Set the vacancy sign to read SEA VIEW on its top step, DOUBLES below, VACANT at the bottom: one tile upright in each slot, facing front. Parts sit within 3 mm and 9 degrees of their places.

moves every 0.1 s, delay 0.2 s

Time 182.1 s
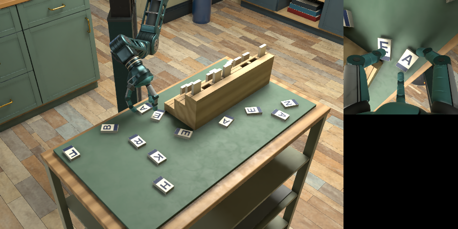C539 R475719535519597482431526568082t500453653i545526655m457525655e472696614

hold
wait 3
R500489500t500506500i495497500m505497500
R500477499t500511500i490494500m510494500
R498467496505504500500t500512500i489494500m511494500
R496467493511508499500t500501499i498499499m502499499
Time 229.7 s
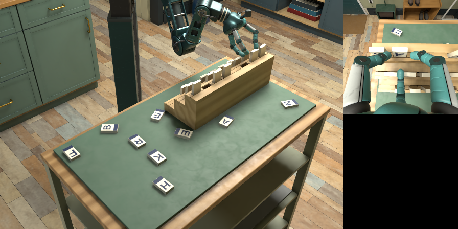C539 R573683581549569447413535465050t500466652i529517652m471517652e512707632

R500475480470493507500
R506478473468492510500
R513482468468491512500
R517485467469490513500
R521489467470489514500
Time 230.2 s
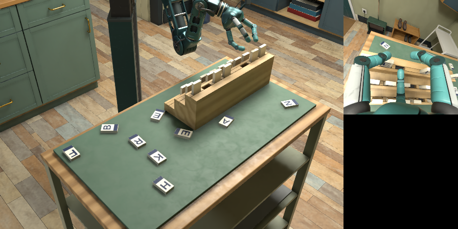C539 R574671570550543425417500444050t500466652i529517652m471517652e514705629

R523492468470489515500
R525495469470489516500
R526496470471488516500
R527497470472487516500
R527500471473487517500
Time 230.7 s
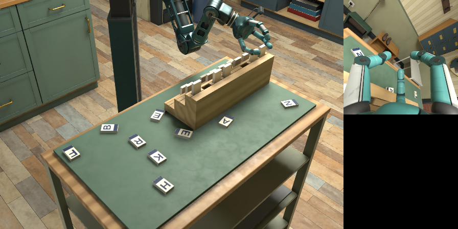C539 R586666553559515420436449443050t500466652i529517652m471517652e519700623

R527502473472487517500
R527503475472487518500
R526506477473486518500
R525507480473485519500
R522510482474485519500
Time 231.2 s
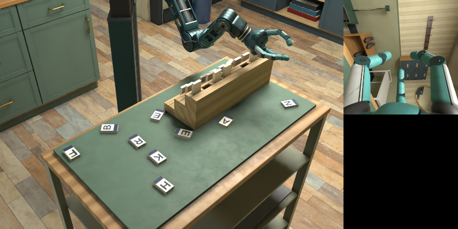C539 R601667540575498433469411467050t500466652i529517652m471517652e524692616

R520511484474485519500
R518514487475484520500
R517515491475483520500
R514517494476483520500
R511519497476482520500
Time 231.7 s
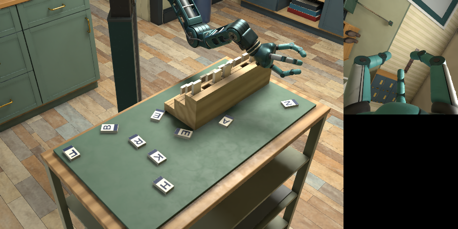C539 R612673533591501458505401509050t500466652i529517652m471517652e528683609

R508521500477481521500
R505523503478481521500
R503525505479480521500
R502527507480479521500
R500527509481478520500
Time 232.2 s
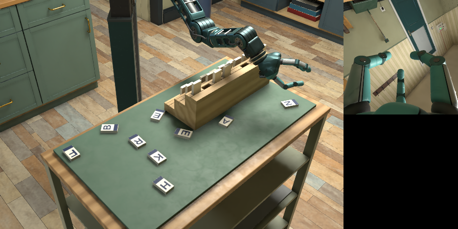C539 R616685534596524486528420553050t500466652i529517652m471517652e531675605

R499529511482477520500
R497532512483476521500
R495534513484476521500
R493539514486477519500
R493541514488479517500
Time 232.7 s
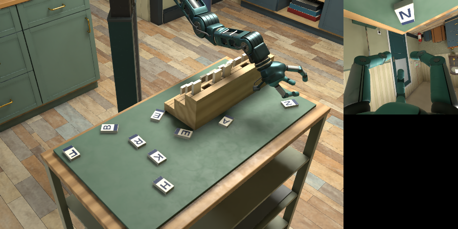C539 R614702540582557512521452585050t500466652i529517652m471517652e534668603

R495538510493487511500
R498530504
R499518501
hold
hold
